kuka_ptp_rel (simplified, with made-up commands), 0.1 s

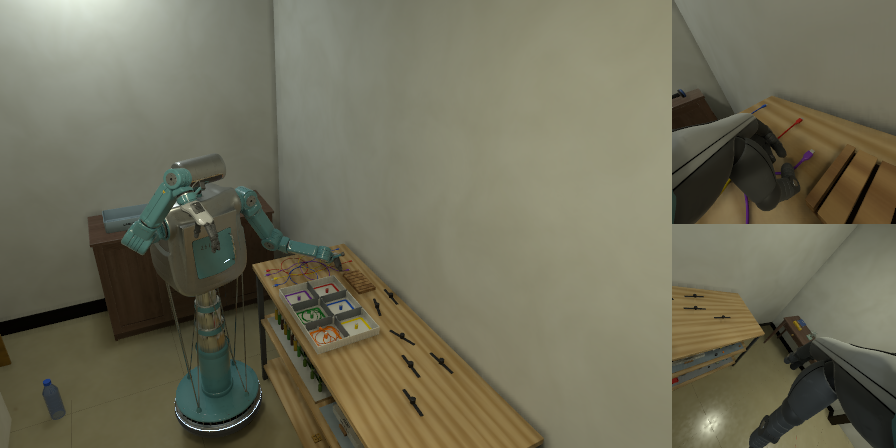R joints 114 31 -50 72 66 -115 30, 505 -258 639, 0 0 -100, 100 0 0, 96, tips 15 -12 123, 21 106 124, 4 106 125. L joints 2 25 23 78 -24 -82 126, 297 659 21, 30 37 -88, 74 -67 -2, 4, tips 18 -33 106, 18 -61 108, 6 -44 74. Torso joints 448. Base. Camera 1718 -954 1406, -60 66 -46, 73 68 3

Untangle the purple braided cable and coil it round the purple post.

L: PTP_REL {A1 -0.04, A2 -0.04, A3 0.00, A4 0.00, A5 -0.02, A6 0.04, A7 0.05}
L: GRIP(4.0)
